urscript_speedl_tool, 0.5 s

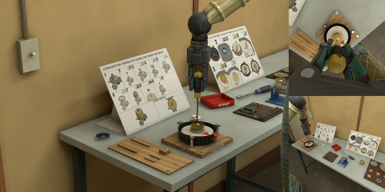R 196 571 1718, 0 100 1, 96 0 -29, 30. Camera 809, 0 34 94, 100 1 0

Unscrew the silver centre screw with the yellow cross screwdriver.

speedl(in_tool([0.001, 0.008, 0.001, 0.00, 0.00, 2.01]), a=5)
rq_move(254)
